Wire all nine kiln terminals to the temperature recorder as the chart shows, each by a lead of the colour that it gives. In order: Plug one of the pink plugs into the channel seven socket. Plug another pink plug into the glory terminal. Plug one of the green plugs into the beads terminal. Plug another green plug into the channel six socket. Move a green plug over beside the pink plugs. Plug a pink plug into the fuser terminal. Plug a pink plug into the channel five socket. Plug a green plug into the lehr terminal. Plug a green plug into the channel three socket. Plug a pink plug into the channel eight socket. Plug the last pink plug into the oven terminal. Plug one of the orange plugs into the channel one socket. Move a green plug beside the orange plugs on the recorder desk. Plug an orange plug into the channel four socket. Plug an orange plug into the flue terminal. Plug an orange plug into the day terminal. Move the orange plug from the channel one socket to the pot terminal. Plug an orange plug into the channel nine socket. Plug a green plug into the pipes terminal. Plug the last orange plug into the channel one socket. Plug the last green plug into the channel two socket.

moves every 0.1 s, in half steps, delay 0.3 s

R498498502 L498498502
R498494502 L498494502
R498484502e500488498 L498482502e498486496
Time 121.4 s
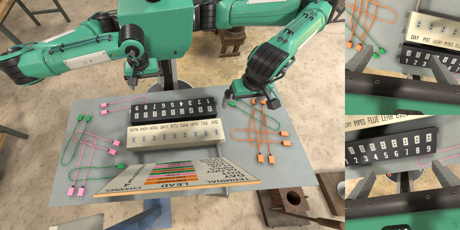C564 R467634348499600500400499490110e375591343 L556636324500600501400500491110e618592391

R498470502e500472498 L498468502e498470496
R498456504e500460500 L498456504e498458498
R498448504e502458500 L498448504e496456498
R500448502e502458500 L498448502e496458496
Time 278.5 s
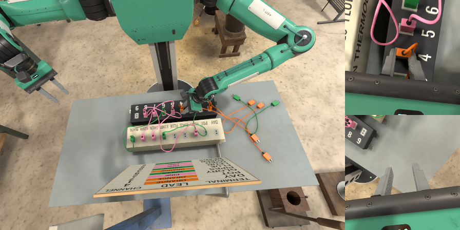C564 R384628336520597484435501424038e314592415 L502693350448586496493500600024e614619382

L500496502500500500500
hold
hold
L502496502500500500514
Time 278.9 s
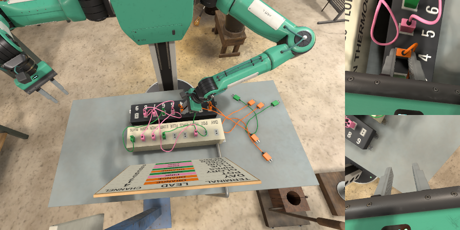C564 R384628335520597484435501424038e314592415 L502693350449586497493500600024e614619382

hold
hold
hold
L504496502
L514476501
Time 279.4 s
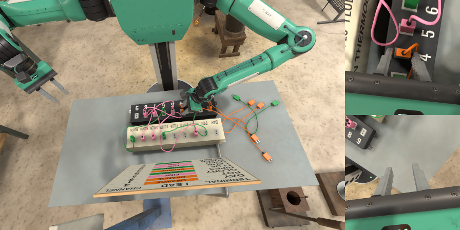C564 R384628335520597484435501424038e314592415 L502692350449586497493499600038e614619382

L530450503500498496500
L552428505501494484500
L570416504503490470500
L588426502503488462500e521428512
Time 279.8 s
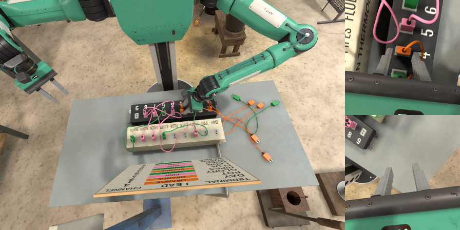C564 R384628335520597484435501424038e314592415 L505689350450586497492499600038e615618383

L604442499506486456500
L614460500510484453500
L618476501510482451500
L618486501512482451500
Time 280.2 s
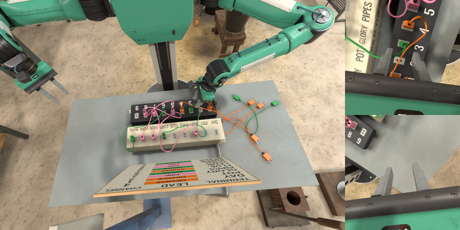C564 R384628335520597484435501424038e314592415 L521673350471596495484500599038e621604387

L616492500514484451500e502474500
L614496502516484451500e499478494
L612498504516482451500e497484494
L612500504518482451500e493492489
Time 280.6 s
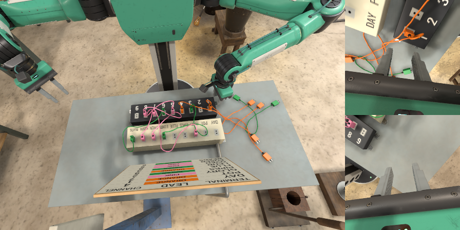C564 R384628335520597484435501424038e314592415 L547668350507600503471499596038e624596391

L612504504520484452500e493496487
L612512504520484454500e493502487
Re500498496 L610520506522484456500e486496479
L603542511524484456500e481498468
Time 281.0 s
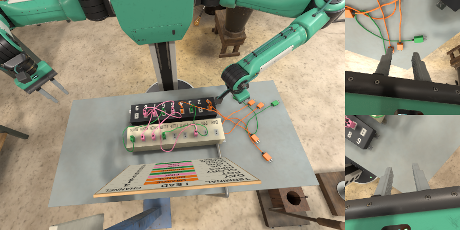C564 R384628335520597484435501424038e314592415 L572668351540590519459499591038e624592391

L591560512522484458500e474518459
L575574519519486464500
L558580523517490471500
L542574524512494483500
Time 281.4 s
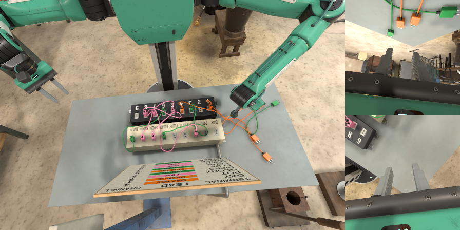C564 R384628335520597484435501424038e314592415 L595675352562568539448499585038e621592387

L526558518505498492500
L513532511
hold
hold
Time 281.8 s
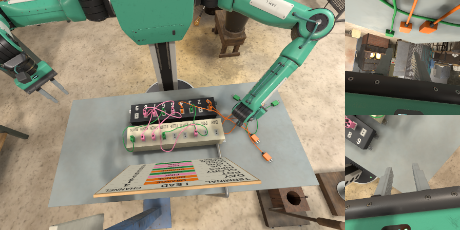C564 R384628335520597484435501424038e314592415 L606691357570550551442499581038e617602381

hold
L512514505
L523528510
L523534514e496514498
L519534512
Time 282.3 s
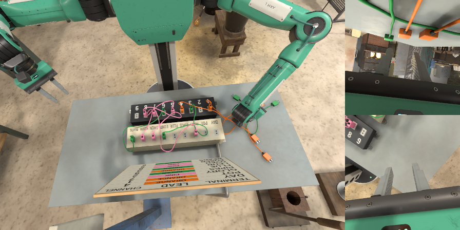C564 R384628335520597484435501424038e314592415 L607693357570550550442500581038e616604380

L513528509
L507522509
L505514507
L504506504
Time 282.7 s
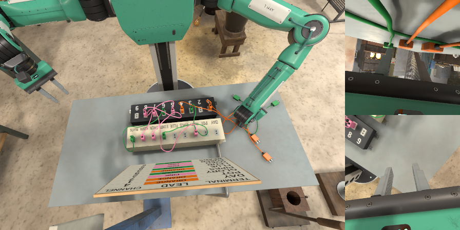C564 R384628335520597484435501424038e314592415 L612701359570550550442500581038e616607381

hold
hold
L504504502502500500462
hold
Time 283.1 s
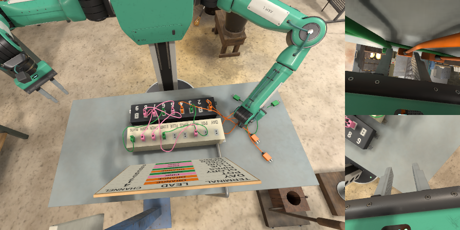C564 R384628335520597484435501424038e314592415 L613704360571550550442500581038e616608381

L502504504500500502500
hold
hold
hold
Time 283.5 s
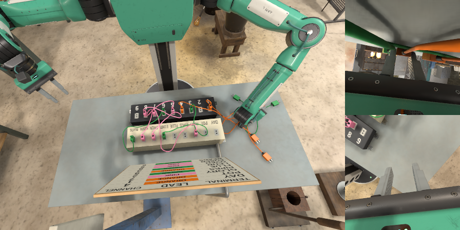C564 R384628335520597484435501424038e314592415 L613704360571549550442501581024e616609381

L499476506
L499442506500500504500
L498410500493504509500
L492392497491506515500e539432552
L484382495488508519500e537432556
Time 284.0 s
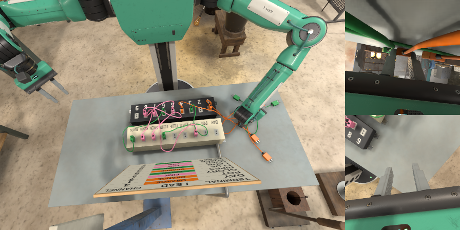C564 R384628335520597484435501424038e314592415 L613703360571550550442501582024e617607382

L473380488486510523500e533442561
L457386482484510527500e525452554
L444394477485510529500e515460537
L423412467485512531500e501466508
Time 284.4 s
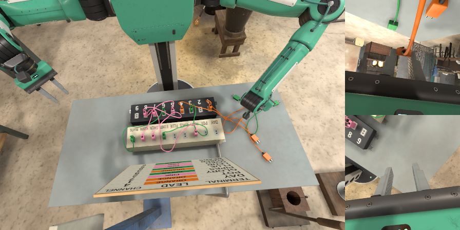C564 R384627335520597484435501424038e314592415 L611679359567561543446500584024e625594393

L405432461483512533500e491474485
L392450456485512535500e485476470
L384464453485512537500
L380476453485514537500
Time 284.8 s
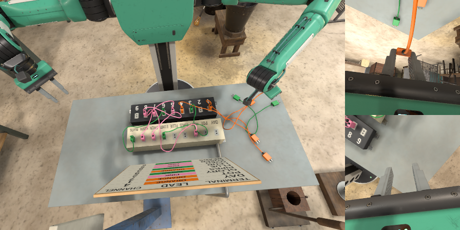C564 R384627335520597484435501424038e314592415 L598657353554579528454500589024e629584402

L378482451484514539500
L376490453486514539500e472496451
L374494452486514541500e470500451
L374498450488512541500e470508451
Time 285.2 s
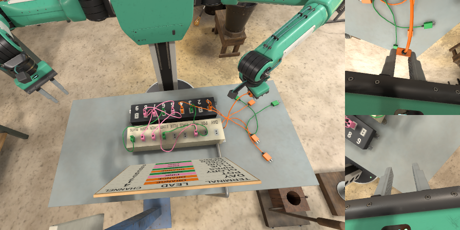C564 R384628335520597484435501424038e314592415 L573648343533593514463500593024e625581395

L374502450488512541500e463514446
L374506452490514539500
L372508454490514539500
L374514454493512537500
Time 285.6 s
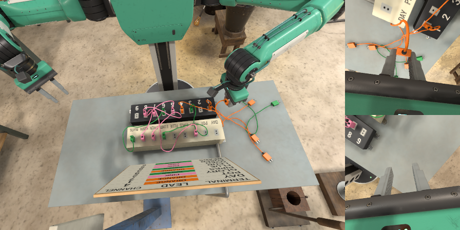C564 R384628335520597484435501424038e314592415 L546647332505600502472499596024e618581384

L376524455493510535500e449544443
L383542457495510534500e449552447
L397562463495510532500e452564457
L424582475495508528500e464572473
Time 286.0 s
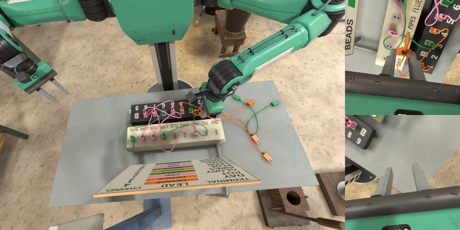C564 R384628335520597484435501424038e314592415 L518648321477597497483499598024e609587372

L455590486496506522500e477572488
L478584494499504514500e486564497
L494566499499500508500e492544501
L498538502
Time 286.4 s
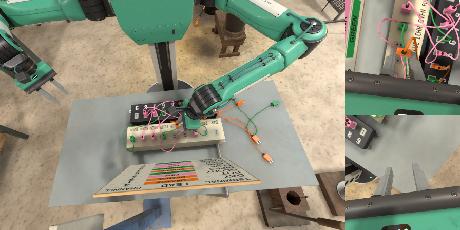C564 R384628335520597484435501424038e314592415 L496661313456590497490499600024e599599363

L500512502
hold
hold
hold
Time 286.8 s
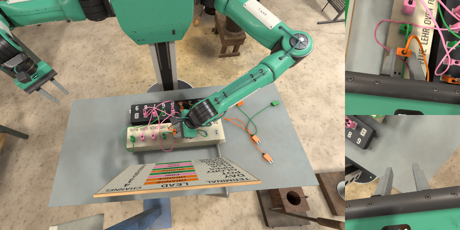C564 R384628335520597484435501424038e314592415 L493676312450586497492499600024e597609363

hold
hold
hold
hold
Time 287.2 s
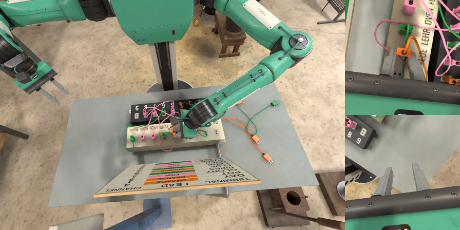C564 R384628335520597484435501424038e314592415 L493676312450586497492499600024e597609362

L501502494498500500500
L497504484
L499510488498500500500
L502512496
L512508499
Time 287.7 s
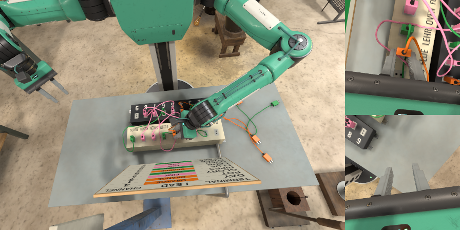C564 R384628335520597484435501424038e314592415 L493676311450586496492500600024e597609362

L524502498
L533500495
L530498497
L506498503
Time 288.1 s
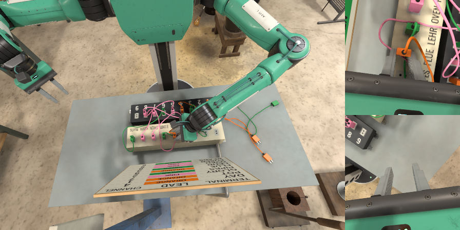C564 R384628335520597484435501424038e314592415 L494679309450586496492500600024e596611362

L479498508
L473498510
L481498508
L491498513e496494496
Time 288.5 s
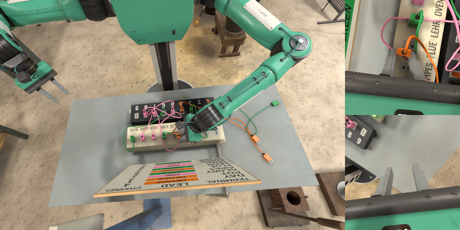C564 R384628335520597484435501424038e314592415 L497679308450586496492500600024e599611364

L496498520
L501496514
L501498508
hold
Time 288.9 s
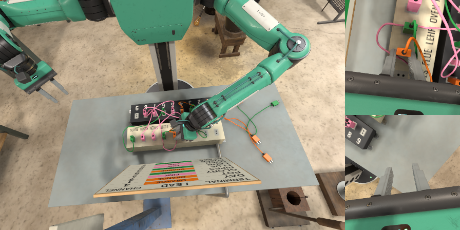C564 R384628335520597484435501424038e314592415 L493679310450587496492500600024e597610362

hold
L502498502
hold
hold
L502494502
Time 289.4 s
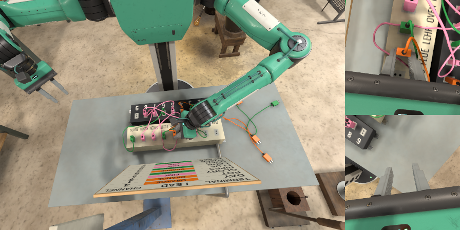C564 R384628335520597484435501424038e314592415 L493679312450586496492500600024e597610363

L500494500502502500500
L500498500
L502504502
L502508502
L502512502
L502516502
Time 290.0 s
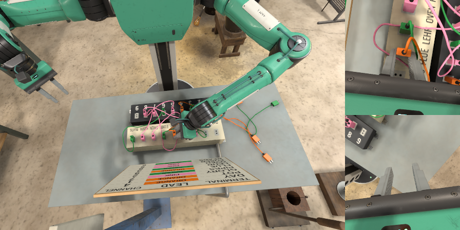C564 R384628335520597484435501424038e314592415 L493678312450587497493499600024e597610362

L502520502
L502524502
L502524502
L502524502
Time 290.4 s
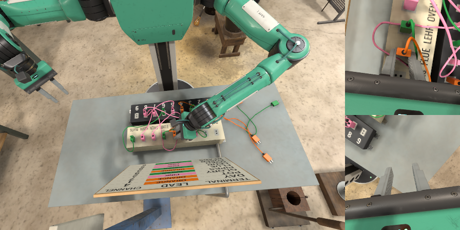C564 R384628335520597484435501424038e314592415 L493680312450586497493499600024e597612362

L502514502
L502506502
L502496502
hold
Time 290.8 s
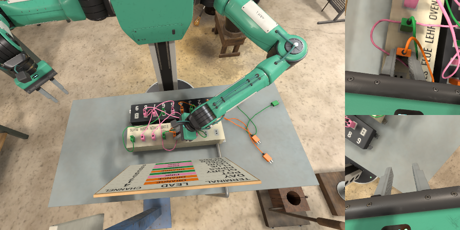C564 R384628336520597484435501424038e314592415 L493683312449586497493500600024e596613363

L502494502
hold
hold
L502494502498500500514
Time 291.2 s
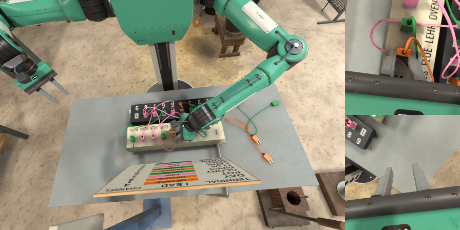C564 R384628335520597484435501424038e314592415 L493683312450587497493499600024e596613363

hold
L502498504500500500500
hold
L504496502
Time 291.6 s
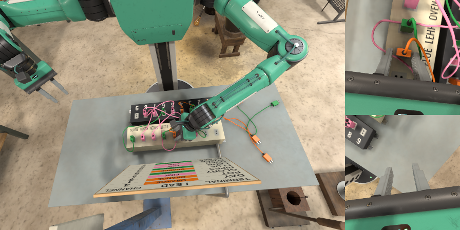C564 R384628335520597484435501424038e314592415 L493682311450587496493500600038e596613362

L516476503
L530450505500502496500e519468508
L549428508501510486500e518444504
L567416512500518474500e520430506
L585424518499524466500e517428508
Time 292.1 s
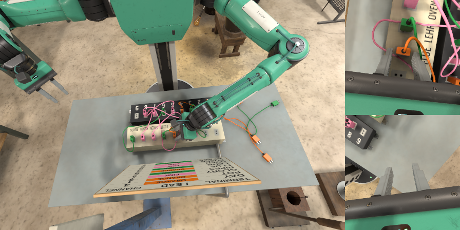C564 R384628335520597484435501424038e314592415 L494680312450587497493500600038e598611363

L598442523499526462500
L604462523498528460500
L610474522494530457500
L611486520490528457500e522458524
